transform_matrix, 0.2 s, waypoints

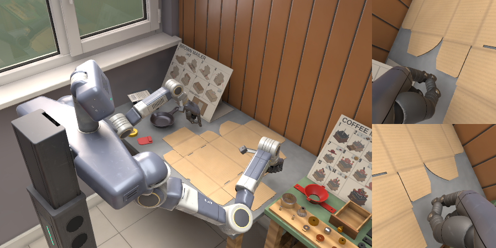R 615 -322 73, -10 -20 -97, 91 39 -17, 0, tips 33 78 95, 29 107 124, 5 40 64, -10 38 59, -22 38 55. L 670 184 57, -6 22 -97, -81 55 17, 0, tips 33 -78 94, 28 -106 124, 5 -40 64, -10 -38 59, -22 -38 55. Base. Camera -393 -818 1175, 57 55 -61, 70 -72 1
right matrix: -0.412 0.906 -0.101 0.615 0.900 0.387 -0.201 -0.322 -0.143 -0.173 -0.974 0.073; gripper: 0.000; thumb: 0.033 0.078 0.095; index: 0.029 0.107 0.124; middle: 0.005 0.040 0.064; ring: -0.010 0.038 0.059; little: -0.022 0.038 0.055
left matrix: -0.577 -0.815 -0.055 0.670 -0.803 0.553 0.221 0.184 -0.150 0.172 -0.974 0.057; gripper: 0.000; thumb: 0.033 -0.078 0.094; index: 0.028 -0.106 0.124; middle: 0.005 -0.040 0.064; ring: -0.010 -0.038 0.059; little: -0.022 -0.038 0.055
base: 0.000 0.000 0.000

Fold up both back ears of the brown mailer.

right matrix: -0.427 0.899 -0.096 0.625 0.892 0.402 -0.209 -0.321 -0.149 -0.175 -0.973 0.057; index: 0.029 0.110 0.122
left matrix: -0.577 -0.815 -0.056 0.670 -0.803 0.553 0.221 0.184 -0.149 0.172 -0.974 0.057; thumb: 0.033 -0.078 0.095; index: 0.029 -0.110 0.122; ring: -0.010 -0.038 0.058; little: -0.022 -0.037 0.055
